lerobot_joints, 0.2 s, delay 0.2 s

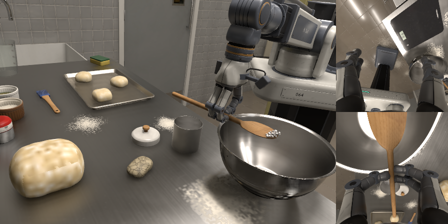R joints 33 100 17 0 -96 -1, 425 -418 140, 6 -4 -100, 84 -54 7, 4, tips 0 -12 126, 12 10 130, -12 10 130. L joints -18 113 224 0 -113 117, 615 -10 320, 0 0 -100, 17 -99 0, 126, tips 0 75 145, 12 -74 147, -12 -74 147. Torso joints 701. Camera 980 -473 417, -88 -13 -45, -18 98 8
{"right_j1.pos": 33.3, "right_j2.pos": 99.7, "right_j3.pos": 17.3, "right_j4.pos": -0.4, "right_j5.pos": -95.5, "right_j6.pos": -0.5, "right_grip.pos": 3, "right_thumb_x.pos": 0.0, "right_thumb_y.pos": -11.5, "right_thumb_z.pos": 126.4, "right_index_x.pos": 11.5, "right_index_y.pos": 9.8, "right_index_z.pos": 129.8, "right_middle_x.pos": -11.5, "right_middle_y.pos": 10.0, "right_middle_z.pos": 129.8, "left_j1.pos": -17.7, "left_j2.pos": 113.3, "left_j3.pos": 224.1, "left_j4.pos": -0.1, "left_j5.pos": -113.2, "left_j6.pos": 117.5, "left_grip.pos": 100, "left_thumb_x.pos": 0.0, "left_thumb_y.pos": 75.1, "left_thumb_z.pos": 145.4, "left_index_x.pos": 11.5, "left_index_y.pos": -74.1, "left_index_z.pos": 146.5, "left_middle_x.pos": -11.5, "left_middle_y.pos": -74.1, "left_middle_z.pos": 146.5, "t1.pos": 701.3}

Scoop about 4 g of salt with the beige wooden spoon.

{"right_j1.pos": 30.5, "right_j2.pos": 99.5, "right_j3.pos": 17.0, "right_j4.pos": -6.2, "right_j5.pos": -96.0, "right_j6.pos": 0.8, "right_grip.pos": 0, "right_thumb_x.pos": 0.0, "right_thumb_y.pos": 2.9, "right_thumb_z.pos": 117.8, "right_index_x.pos": 11.5, "right_index_y.pos": -4.3, "right_index_z.pos": 121.1, "right_middle_x.pos": -11.5, "right_middle_y.pos": -4.1, "right_middle_z.pos": 121.2, "left_j1.pos": -17.7, "left_j2.pos": 113.3, "left_j3.pos": 224.1, "left_j4.pos": -0.1, "left_j5.pos": -113.2, "left_j6.pos": 117.4, "left_grip.pos": 100, "left_thumb_x.pos": 0.0, "left_thumb_y.pos": 75.2, "left_thumb_z.pos": 145.4, "left_index_x.pos": 11.5, "left_index_y.pos": -74.1, "left_index_z.pos": 146.5, "left_middle_x.pos": -11.5, "left_middle_y.pos": -74.1, "left_middle_z.pos": 146.5, "t1.pos": 701.3}
